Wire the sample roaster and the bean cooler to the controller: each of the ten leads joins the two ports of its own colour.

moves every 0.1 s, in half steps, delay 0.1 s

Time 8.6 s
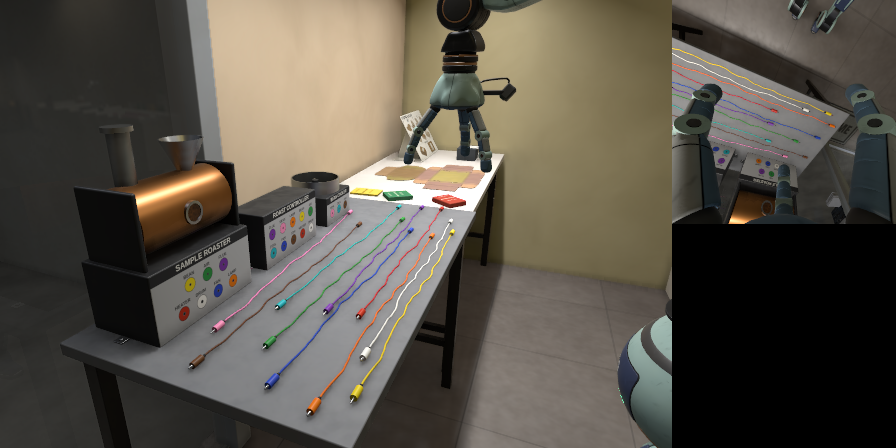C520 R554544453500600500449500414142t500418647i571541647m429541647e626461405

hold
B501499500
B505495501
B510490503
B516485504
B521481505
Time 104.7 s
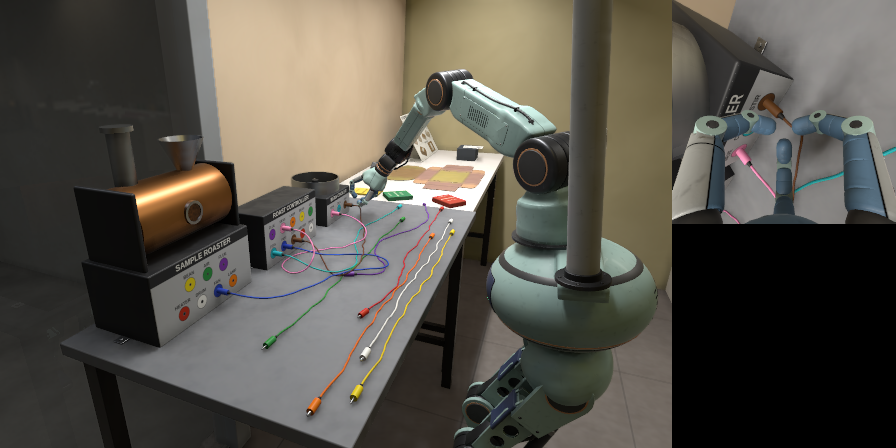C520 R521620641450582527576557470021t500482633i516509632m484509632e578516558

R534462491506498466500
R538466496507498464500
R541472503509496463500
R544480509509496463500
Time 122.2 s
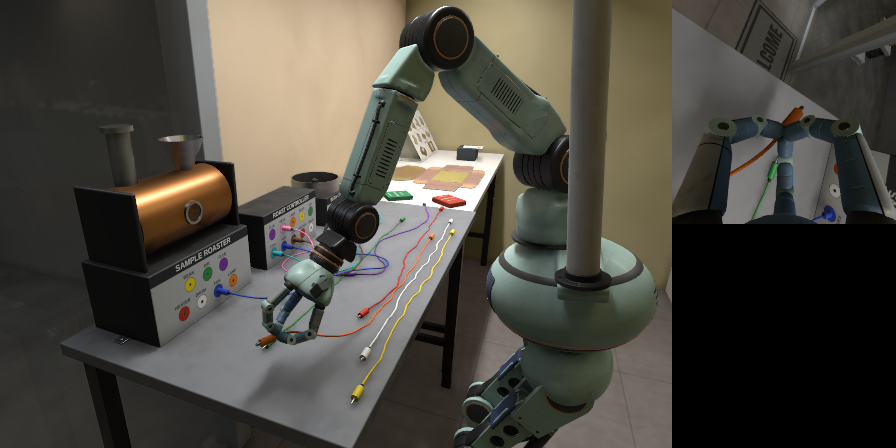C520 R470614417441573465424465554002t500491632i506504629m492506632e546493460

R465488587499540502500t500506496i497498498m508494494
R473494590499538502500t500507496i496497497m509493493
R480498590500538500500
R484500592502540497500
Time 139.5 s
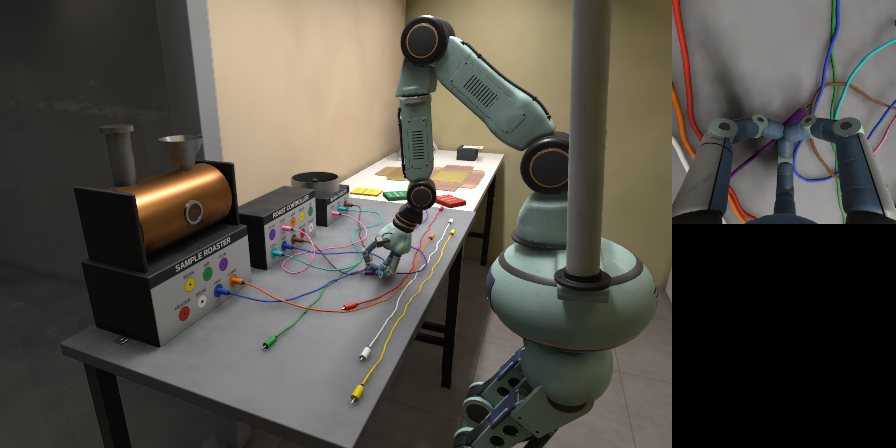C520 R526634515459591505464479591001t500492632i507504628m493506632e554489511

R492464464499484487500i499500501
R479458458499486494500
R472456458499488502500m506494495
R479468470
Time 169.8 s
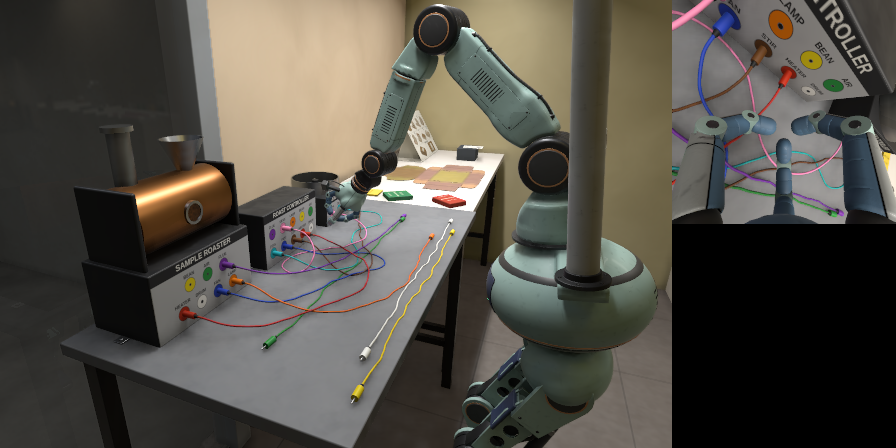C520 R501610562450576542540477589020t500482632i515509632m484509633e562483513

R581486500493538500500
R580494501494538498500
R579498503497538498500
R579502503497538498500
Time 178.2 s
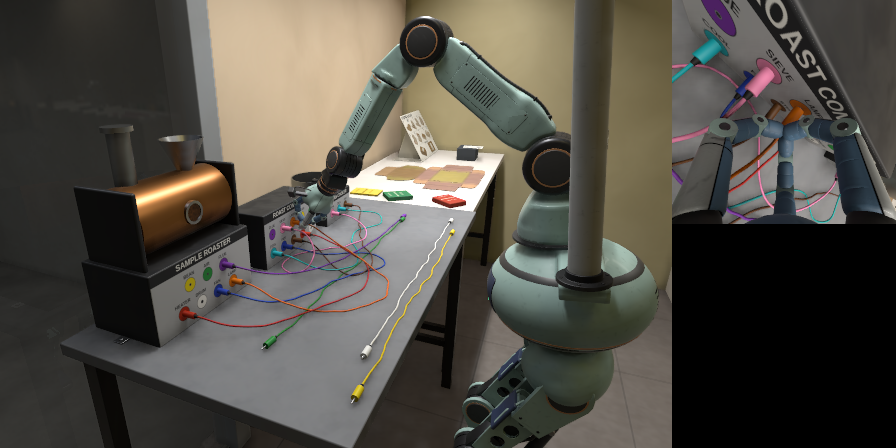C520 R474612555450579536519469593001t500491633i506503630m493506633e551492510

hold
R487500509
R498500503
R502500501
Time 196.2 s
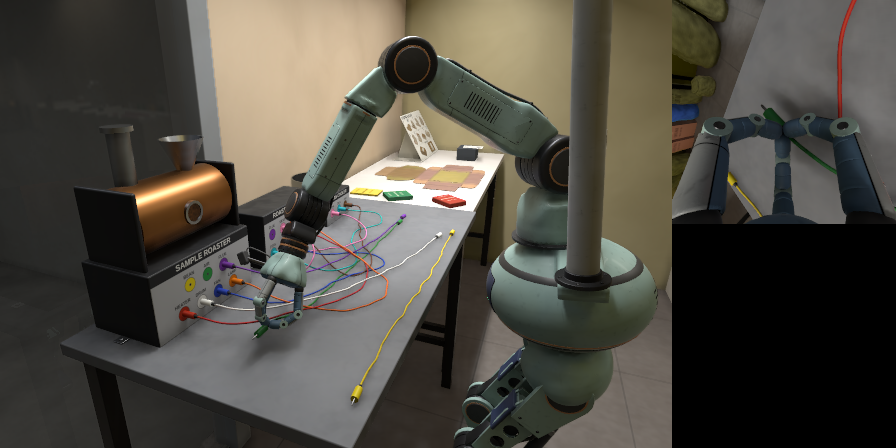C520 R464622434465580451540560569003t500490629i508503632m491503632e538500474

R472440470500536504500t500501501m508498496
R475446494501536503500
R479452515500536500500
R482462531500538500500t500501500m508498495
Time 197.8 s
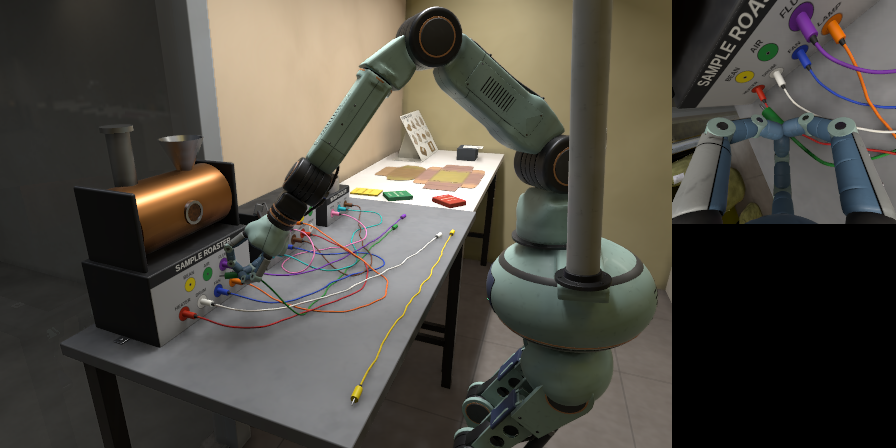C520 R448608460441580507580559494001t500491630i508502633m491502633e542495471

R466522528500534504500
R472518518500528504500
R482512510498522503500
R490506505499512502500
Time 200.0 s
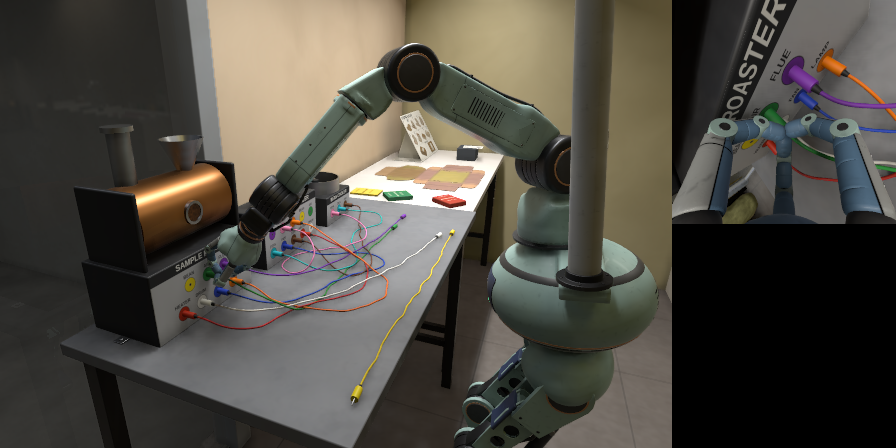C520 R434613469442577526571563469001t500494630i508505633m492505634e534507469

R503502499
R507502497
R508500498m512494491
Rt500503498
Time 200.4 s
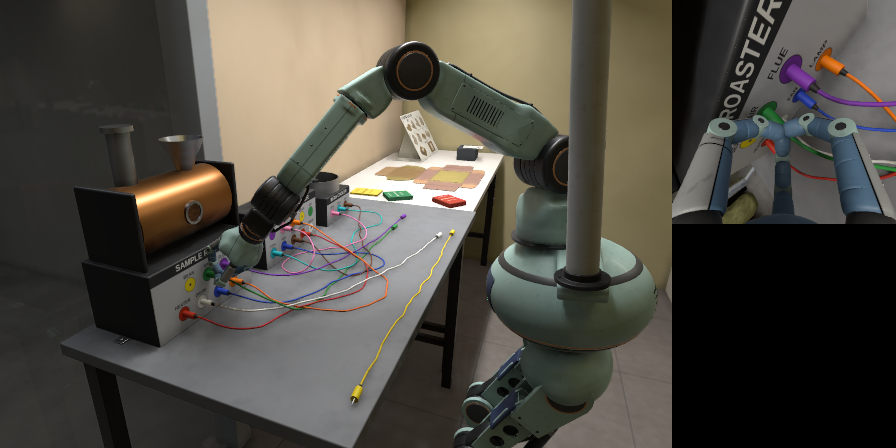C520 R435613469442577526570564469000t500492631i508503634m492503634e535506468

Rm512496492
Ri488495491m512496491
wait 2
Rt500501499i492498494m508498494
Rt500495501i501503497m499503497
Rt500491502i507507499m494507499
Ri508507499m493507499
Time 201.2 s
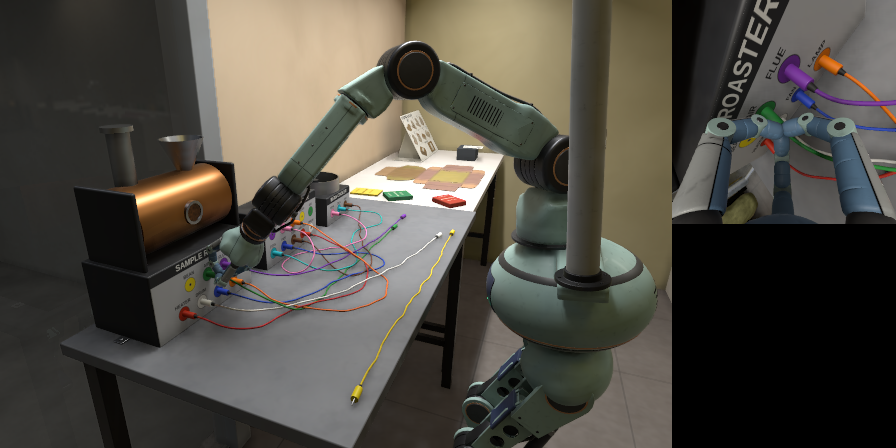C520 R435613469442577526570564469003t500489631i508503632m491503632e535506468

Rt500495501
hold
hold
hold
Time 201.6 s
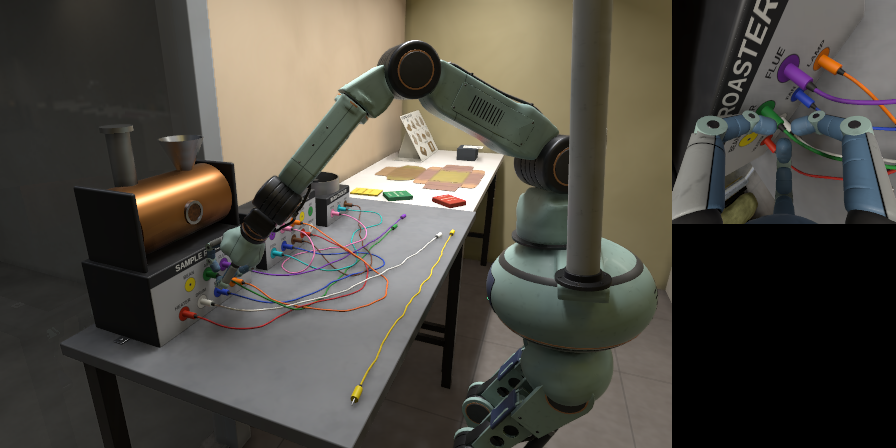C520 R435613469442577526570564469020t500482633i516509632m484509632e535506468

hold
R503496499
R513482494
R529466492499500497500
R548452500501500491500
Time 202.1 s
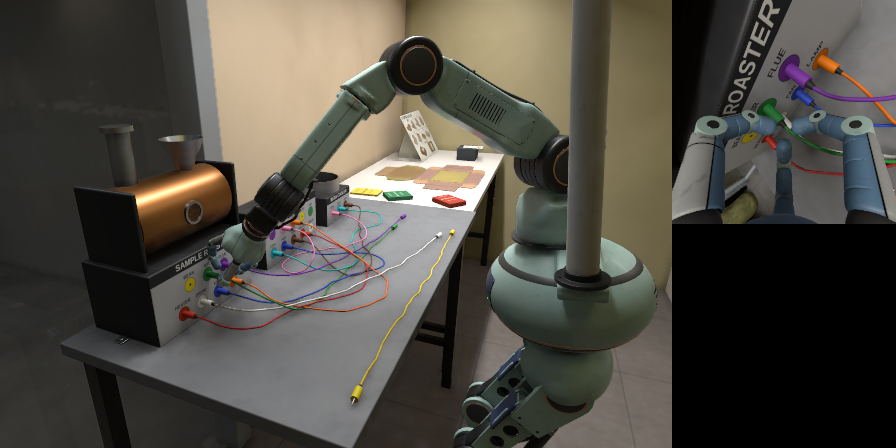C520 R437610468442577526570564469020t500482633i516509632m484509632e536504468

R562442514503500488500
R572450539503498485500
R575466560504498483500
R572480573505500482500
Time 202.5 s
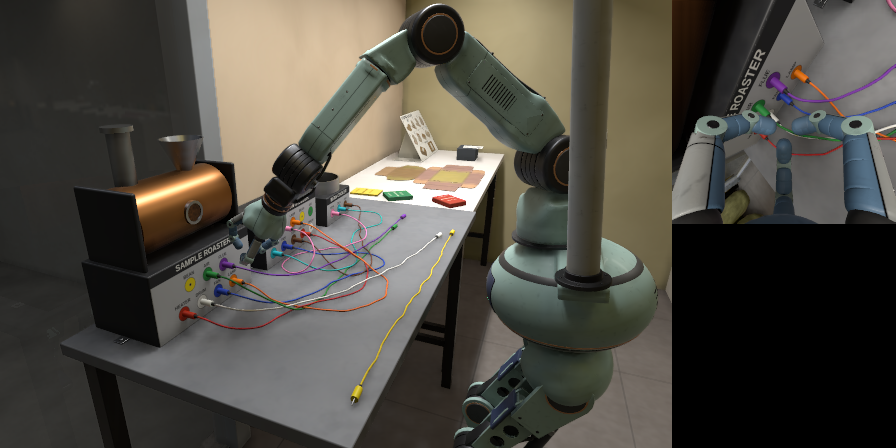C520 R453599476450582527577557471020t500482633i516509632m484509632e548488473

R569488578505500482500
R567494584505500482500
R566498585505500482500
R564502586505500482500
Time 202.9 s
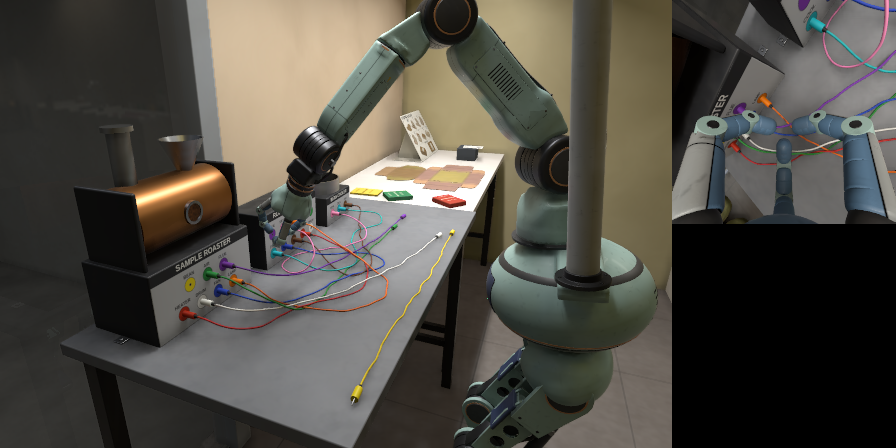C520 R468597493460587530584547473020t500482633i516509632m484509632e555481481

R561502587504500483500
R559504586504500483500
R561506587505500482500
R561508587505500482500
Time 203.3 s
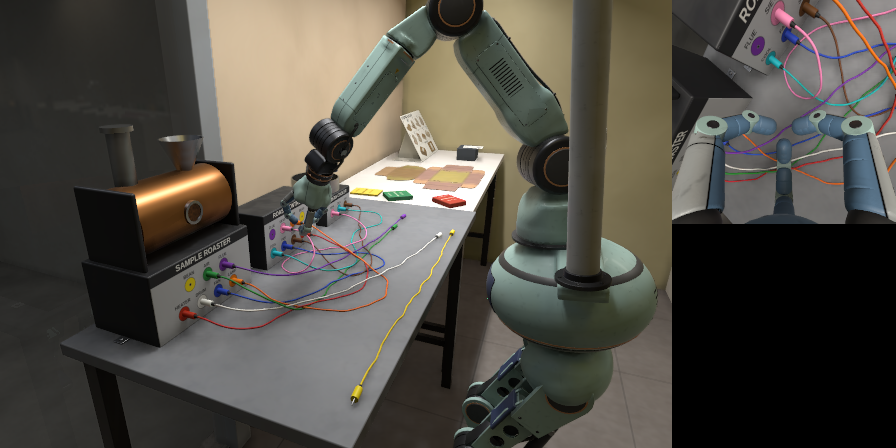C520 R481598512471590532589537474020t500482633i516509632m484509632e559478489

R558508587504500483500
R558510587504500483500
R558510587505500482500
R558512587505500482500
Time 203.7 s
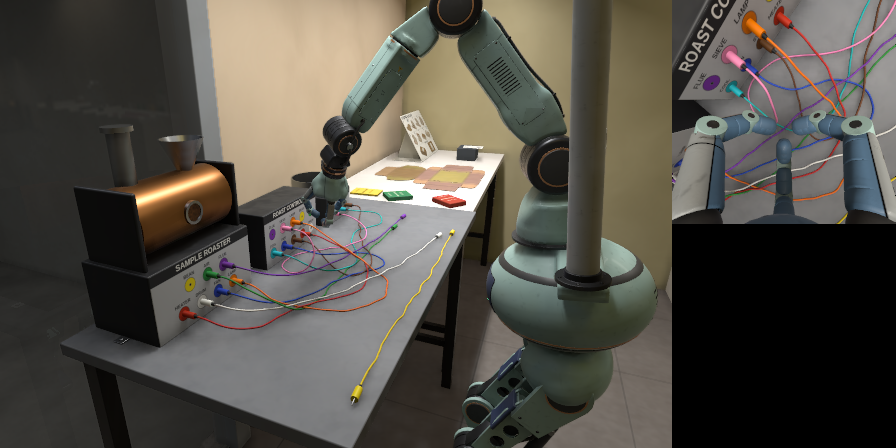C520 R494600531483593534593526476020t500482633i516509632m484509632e562477496

R556512586505498482500
R558512587505498484500
R557514589505500484500
R555514588505500482500
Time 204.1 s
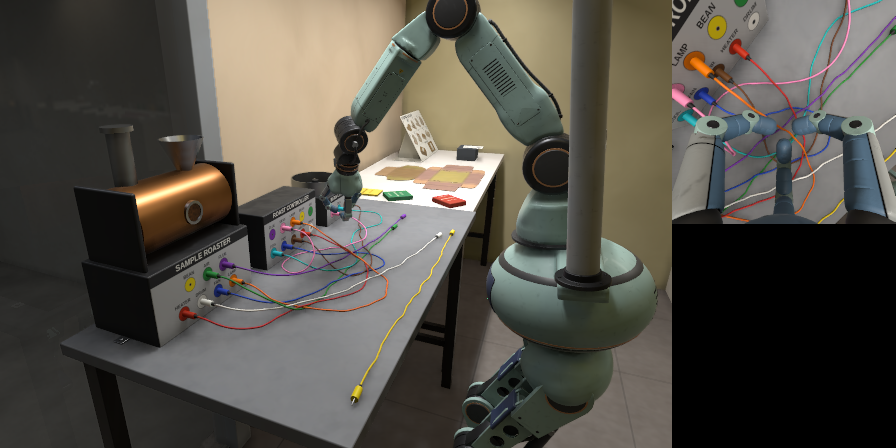C520 R507603550494593536596515477020t500482633i516509632m484509632e563478504

R555514588505500482500
R556514586505500484500
R556516586505500484500
R556516586506498483500
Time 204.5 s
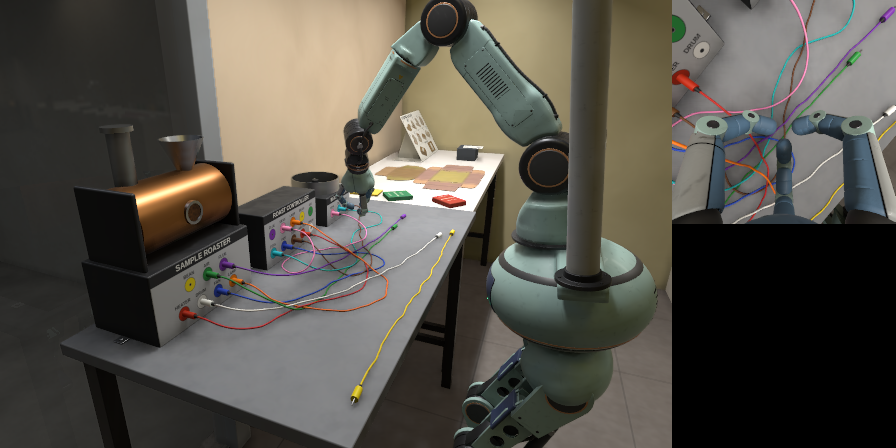C520 R518606567504592538597505478020t500482633i516509632m484509632e563481510

R556516586505498482500
R555516588504500483500
R555518588505500484500
R555520588506500483500
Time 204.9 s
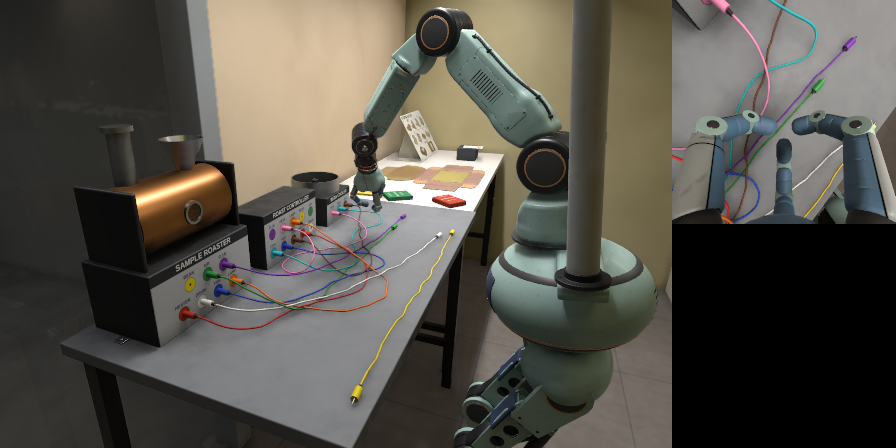C520 R532610588516590541597492479020t500482633i516509632m484509632e563488523

R554522587505498482500
R554524587504498483500
R555524585505500484500
R553526584506500483500
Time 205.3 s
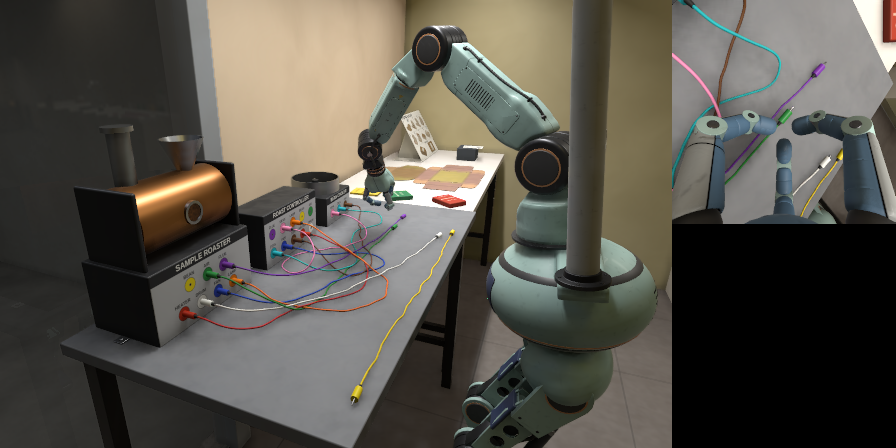C520 R544615607527586543596480479020t500482633i516509632m484509632e564496534

R549530579505498484500
R540530564504498486500
R530526543504500491500
R515518521
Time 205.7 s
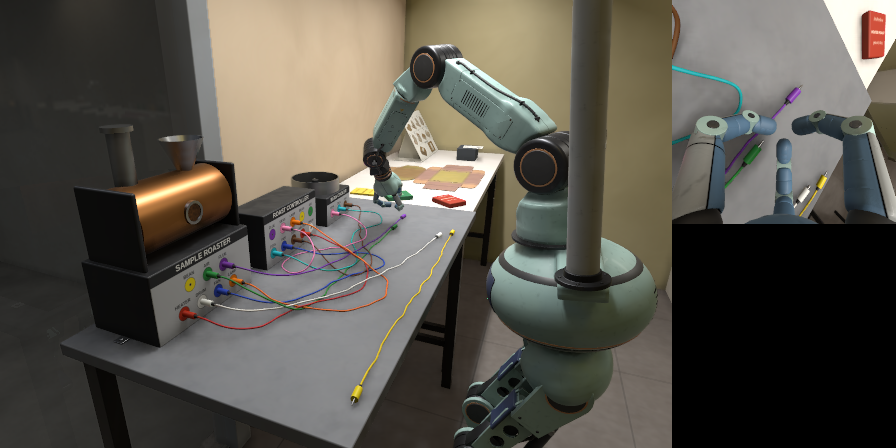C520 R553621621535582546593471479020t500482633i516509632m484509632e564506543

R506508509501498498500
R502502504501498498500
hold
hold
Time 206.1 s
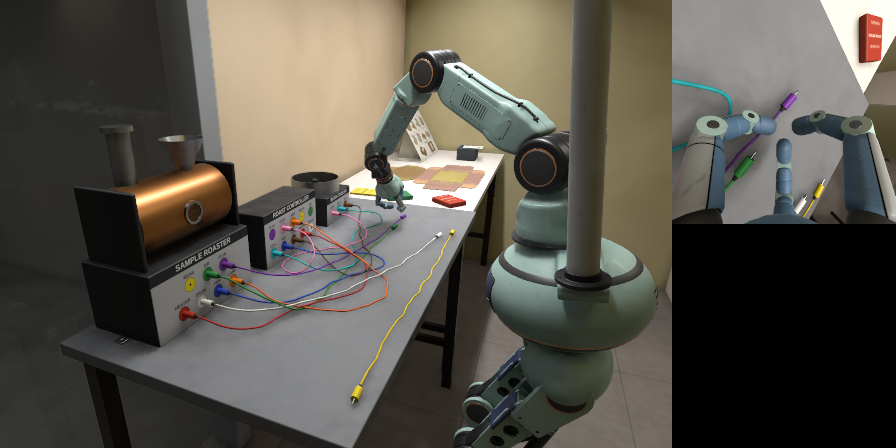C520 R554622623536581546593470479020t500482633i516509632m484509632e564507544

R515524517
R531546534
R531552534
R521546523
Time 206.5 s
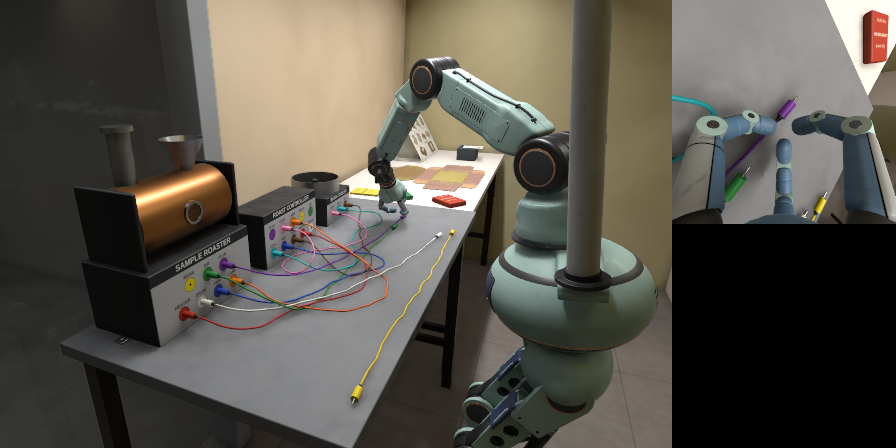C520 R559630628536581546593470479020t500482633i516509632m484509632e565513549

R511534509
R504522505t500506500i496498500m504498500
R501512503
R500508500t500505500i496498500m504498500
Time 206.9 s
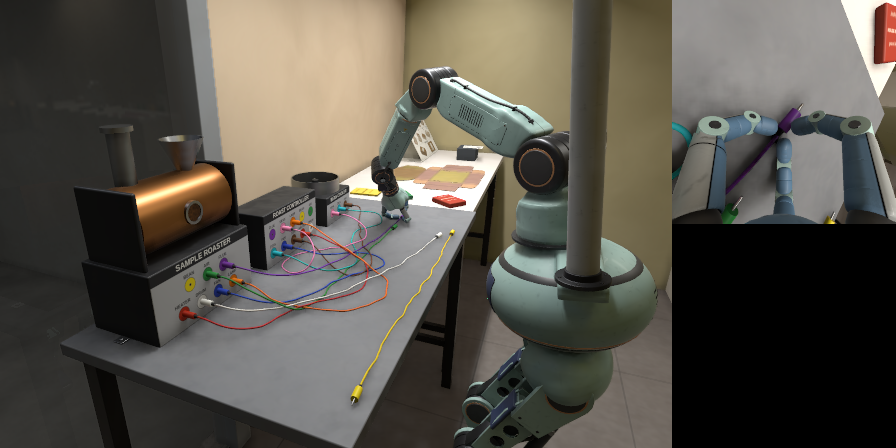C520 R560635629536581546593470479013t500487633i513508632m487508632e565518551

Rt500504500i496498500m503497500
Rt500499500i500499500m503497500
Rm503497501
Rt500502499i498499499m500499500
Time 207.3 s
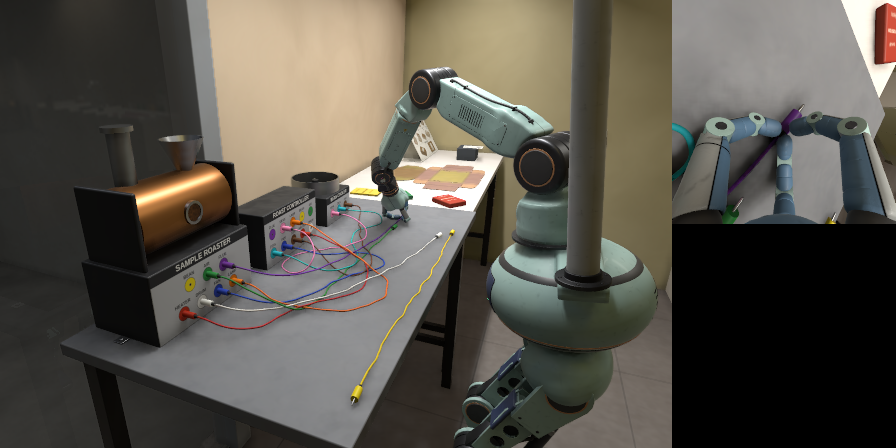C520 R560635629536581547593471479010t500487633i514507633m491506633e565518551

R500506500t500505498i494497497m503498497
hold
R500502500m503497497
R499484494
R494460487500496500500
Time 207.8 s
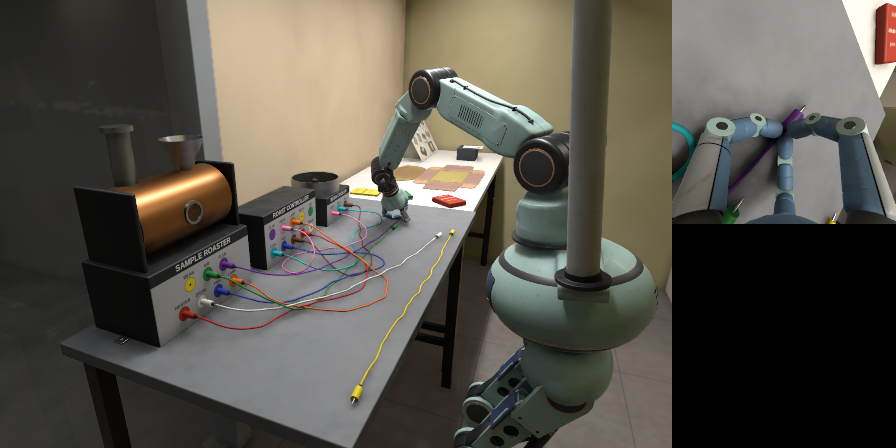C520 R560635629536581547593471479006t500490632i510506630m491506632e565518551

R482438469500484500500t500503498i498498499m504497497
R469428449500472500500t500504497i498499499m505496496
R457432430500466500500t500504498m504496497
R450446418500464500500i498499500m505496497
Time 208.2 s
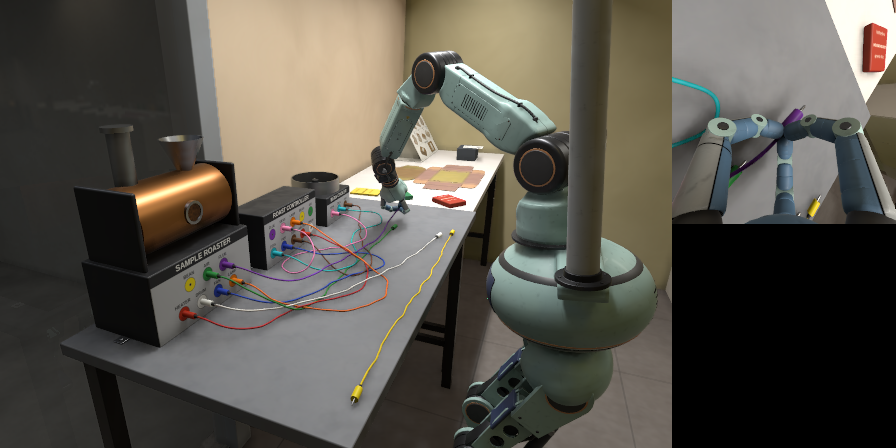C520 R556624623530581551595471490003t500491632i507504629m491506632e566505544

R445458415500464500500t500505497i497498499m506495495
R444464414500464500500t500506496i497498498m507494494
R445470412500464500500t500507496i496497498m508494494
R441474410500464500500
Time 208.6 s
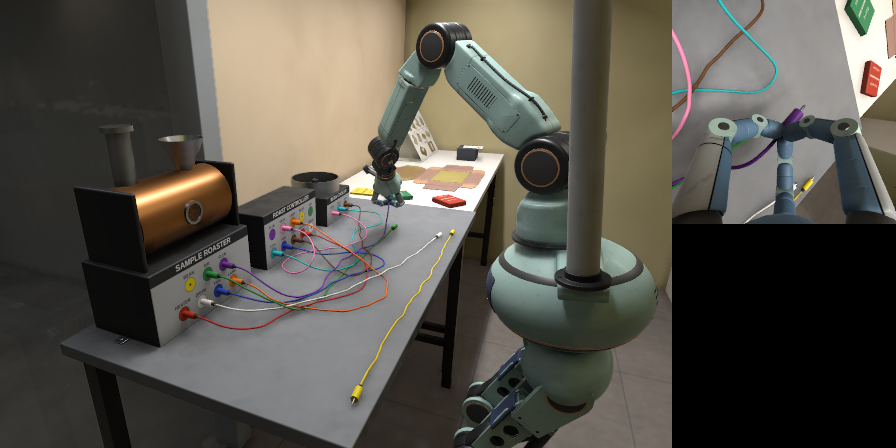C520 R542612603513580558594471519001t500491632i506504629m492506632e566488527

R440478412500464500500m508493494
R439480411500462500500i496497497m509493493
R439484411500462500500
R440486412500464500500
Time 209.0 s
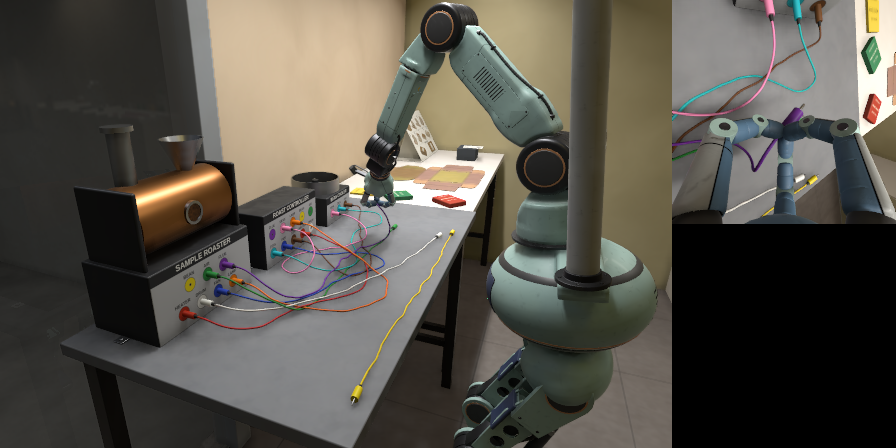C520 R529607584496580560585470544001t500492632i506504630m492506633e565482515

R439488413500464500500
R435490413500462500500
R434492415500464500500i497498498m507494494
R434494415500464500500i496497497m508493493
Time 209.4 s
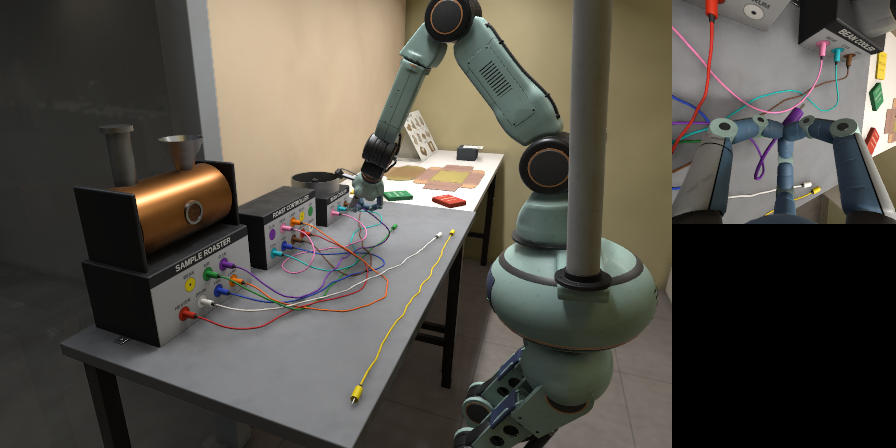C520 R515605565480579558570470565001t500492632i506504630m492506633e564479506

R431498415499462502500t500506496i497498498m507494494
R430500417499462502500t500507495i496497497m508493493
R428502420500462500500i495497497m509493493
R426504424500462500500
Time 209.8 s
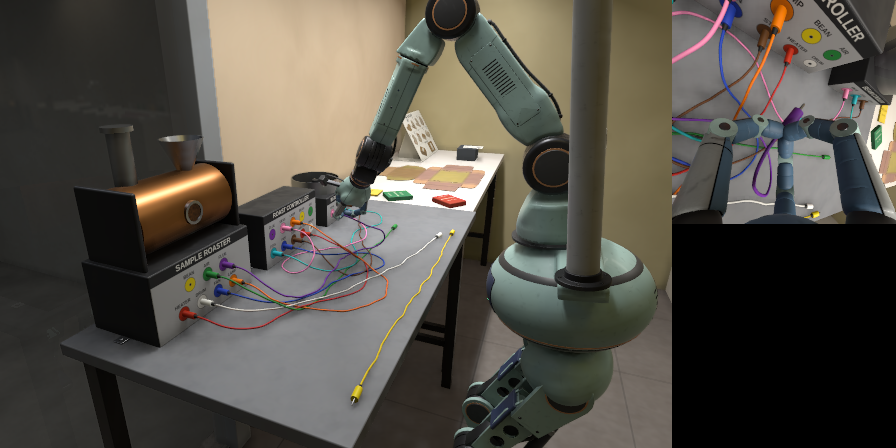C520 R500605546465579550549470582001t500492632i506504630m492506633e561479500

R422510429500462500500
R417516433500462500500
R413524447499464502500
R413530461499464502500
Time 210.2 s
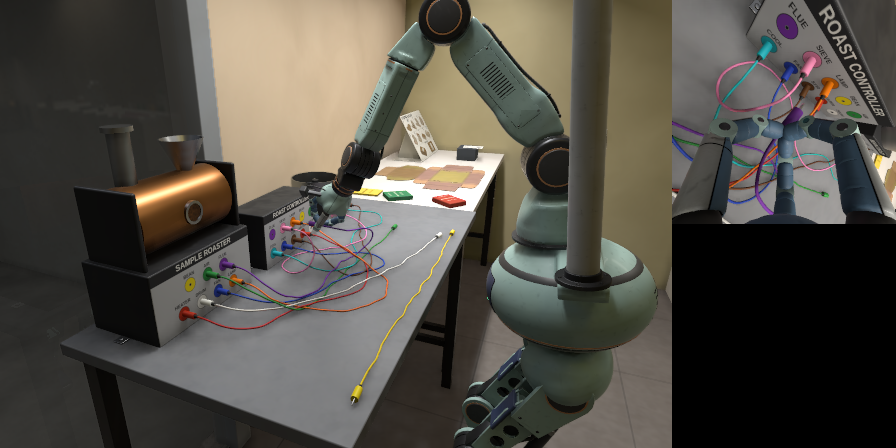C520 R482607530453579539525469592001t500492633i506503630m492506633e554483496

R433528483500472500500
R456522502500480500500
R476510508
R487502506499496502500t500507496i496498498m508494494
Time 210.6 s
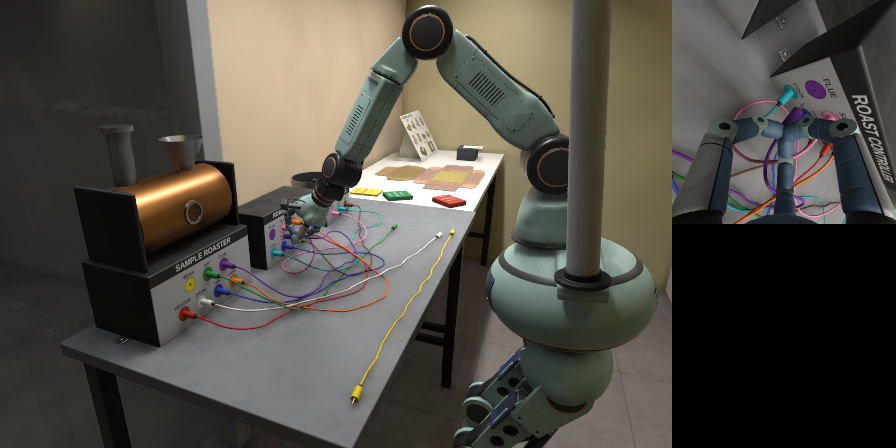C520 R469613527447579530507469595001t500492633i506504630m492506633e549489498

R494500501t500506497i498499499m506494495
hold
R499500502i497498498
Rm507494494
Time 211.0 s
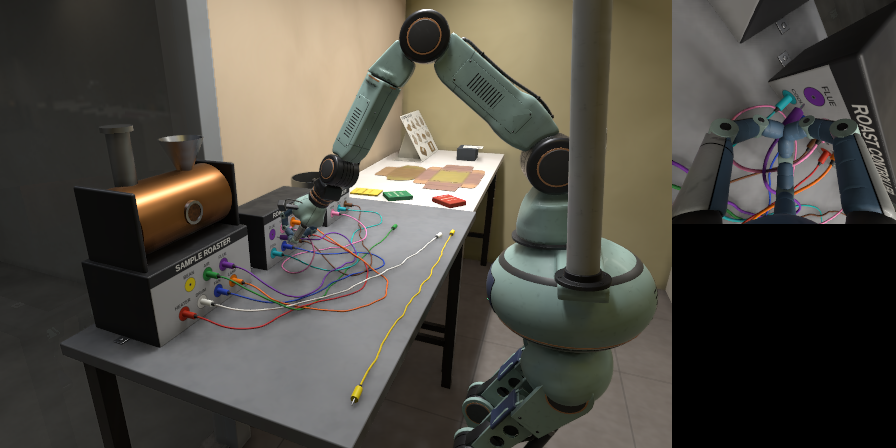C520 R468613527446579529507469595001t500492633i506504630m492507633e548490498

hold
hold
R495498504505500510500
R490498505510500518500
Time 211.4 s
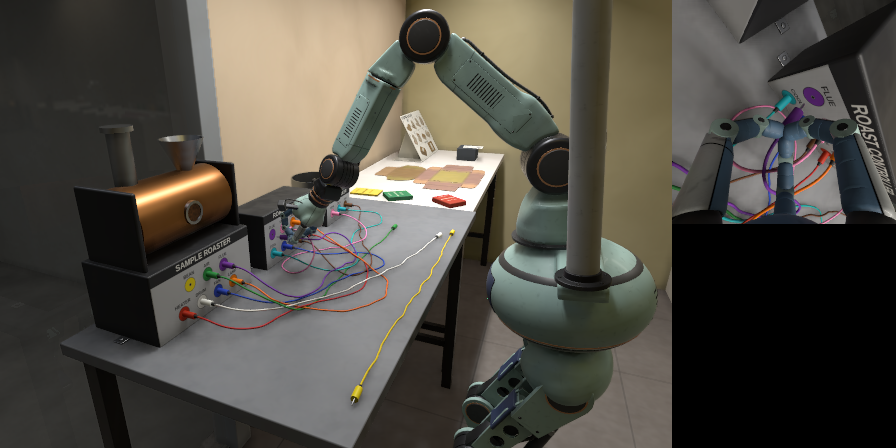C520 R468613528444577530508468594001t500492633i506504630m492507633e548490499

R489500502507500514500
R491500503
R490498505
R488500507
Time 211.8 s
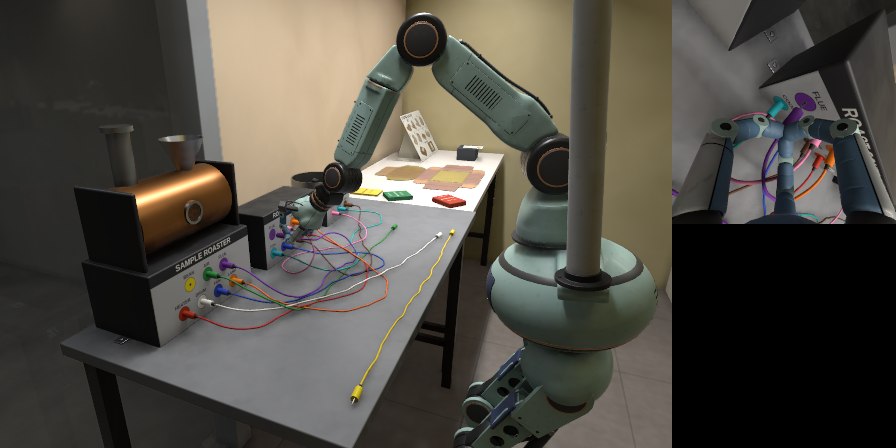C520 R465612528439572533510466593001t500492633i506504630m492507633e547491499

R486500507
R480500509t500504497i499499499m505495496
R476498511t500505497i498499499
R475498513i498498499m507494495
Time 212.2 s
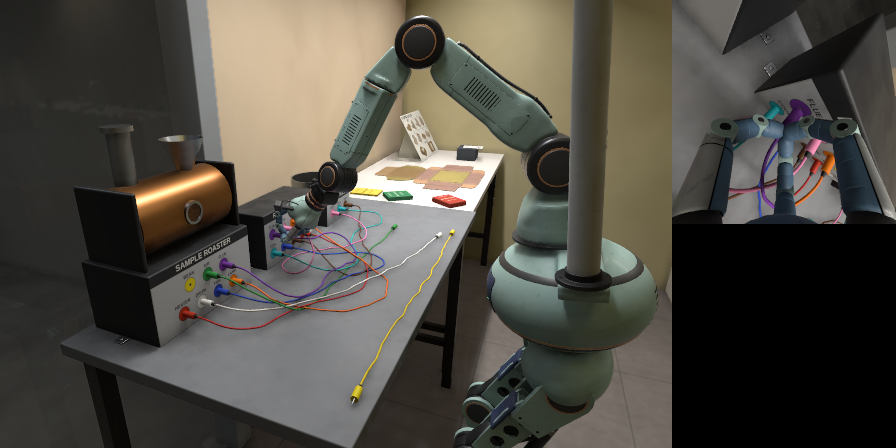C520 R462613530439572533509466594001t500491633i506504630m492506633e546493499

R475500513t500507496i497498498m508494494
Ri496497498
R491500506t500508495i495497497m511493492
R502500501t500509495
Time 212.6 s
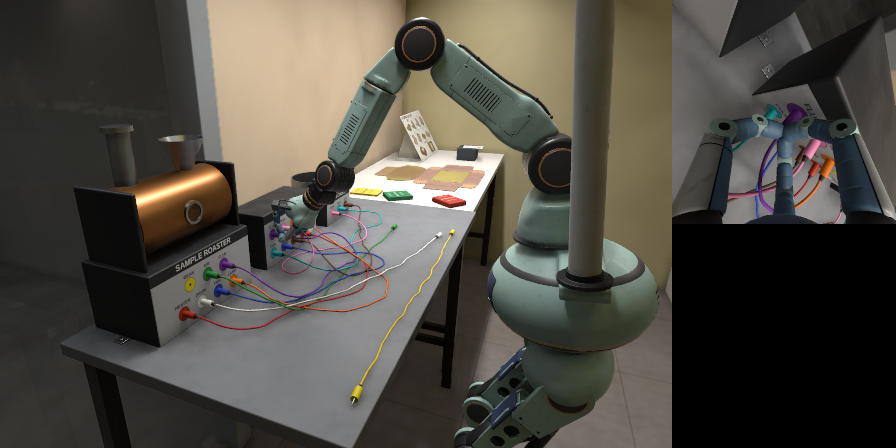C520 R461612530439572532509466594001t500491633i505503630m491506634e546493499

R504500500
R506500499i495497496
hold
R503500499
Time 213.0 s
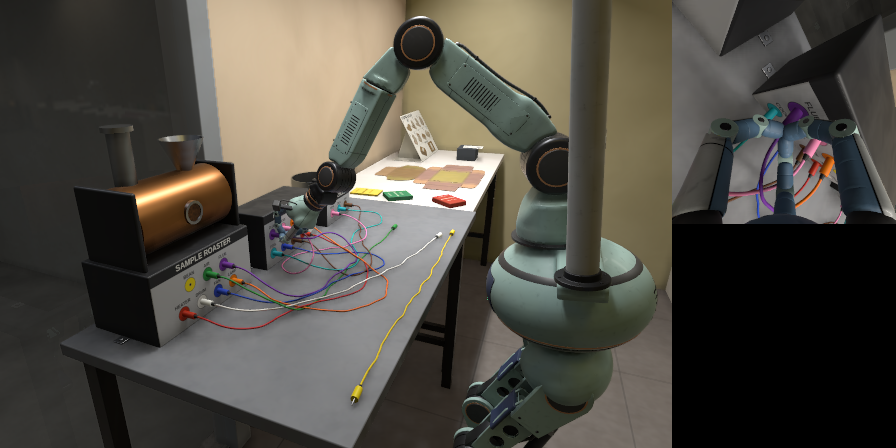C520 R462613530439572533510466593001t500492633i505504630m492507634e546493499

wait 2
Rt500506495i496497496m508493492
Rt500500497i501500499m502497496
Rt500493499i508504501m495501498
Rt500490500i510505502m492502499
Rt500491501m491503501
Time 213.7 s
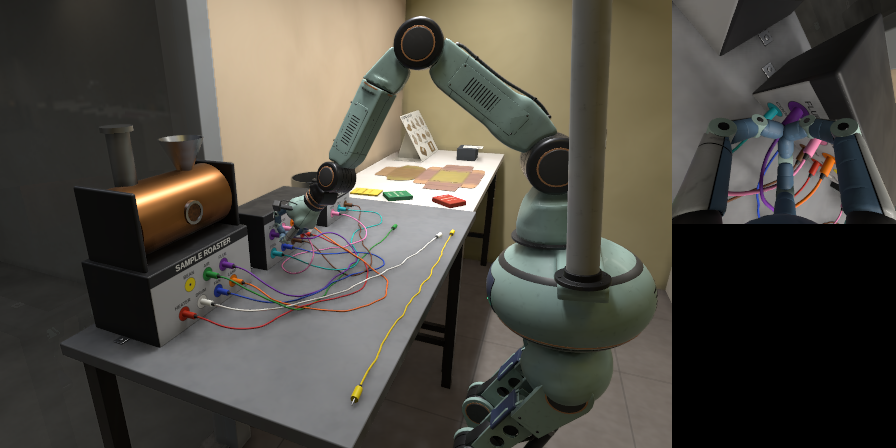C520 R462613530439572533510466593007t500488632i509506630m491507631e546493499

Rt500496500m495502501
Rt500499500
hold
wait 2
R508490495
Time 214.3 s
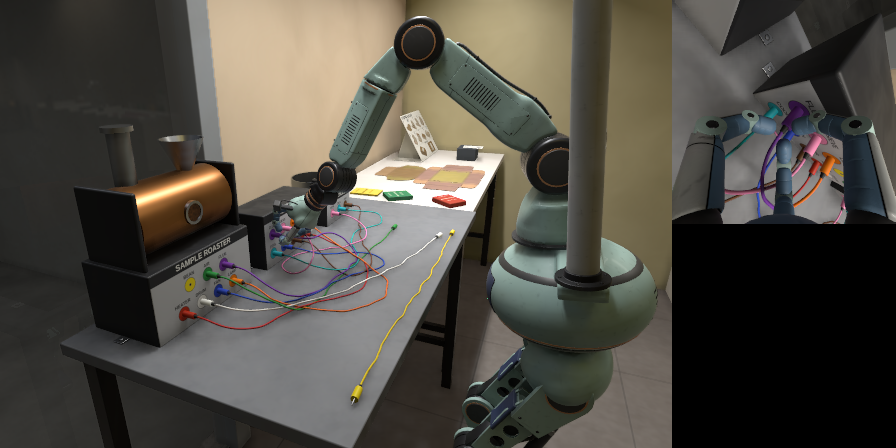C520 R462613530439572533510466593020t500482633i516509632m484509633e546493499

R521476490
R533464486498508499500
R541456484497518501500
R553454489497528501500
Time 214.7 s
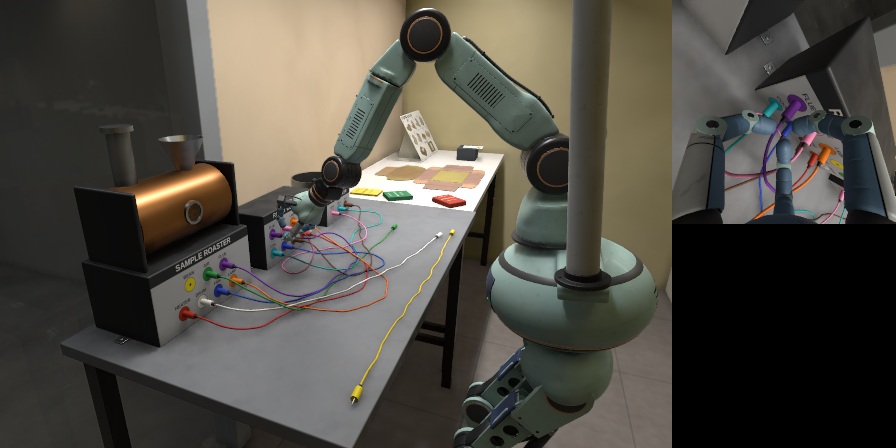C520 R467607527440572535513466593020t500482633i516509632m484509633e552486496

R566458497498534499500
R577468506497536498500
R582480517497538498500
R582490524497538498500
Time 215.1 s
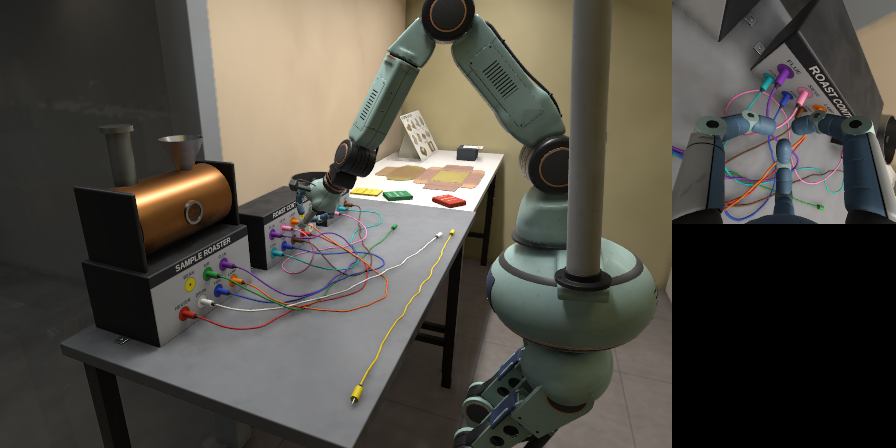C520 R483598528451573546536468588020t500482633i516509632m484509633e561477492

R581496529497538498500
R581502533498538499500
R582506536498538499500
R579510536497538498500
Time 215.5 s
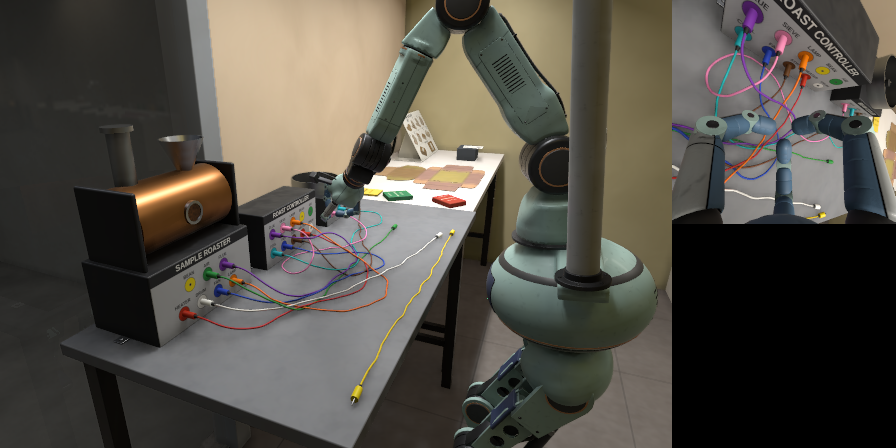C520 R501598535465575557558470576020t500482633i516509632m484509633e565474493

R577512535497538498500
R578514538498538499500
R576514537498538499500
R575516539497538498500
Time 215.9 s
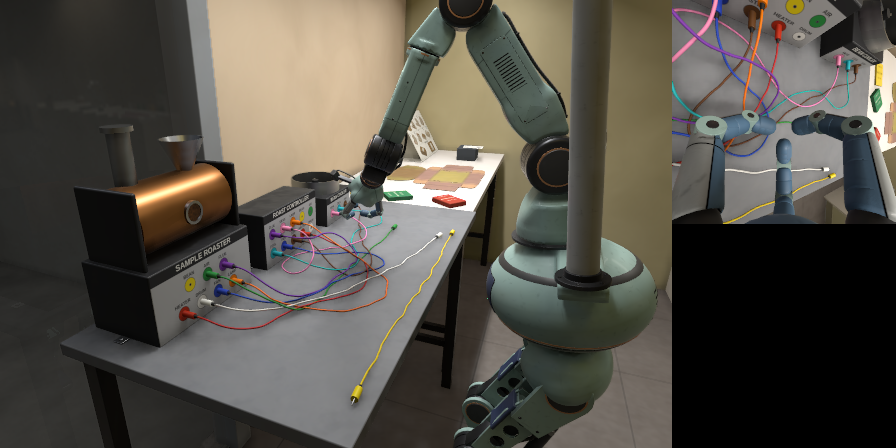C520 R518600543482576562577471557020t500482633i516509632m484509633e567474495

R575518539497538498500
R576520541497538498500
R574520540498538499500
R574520540498538499500
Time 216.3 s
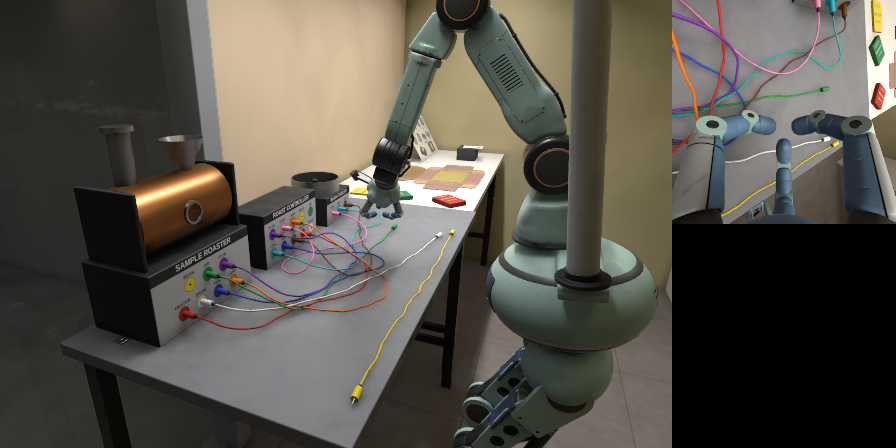C520 R535604552501578562590472534020t500482633i516509632m484509633e567475501

R572520539498536499500
R571524541496536500500
R573526542497536498500
R573526542498536499500
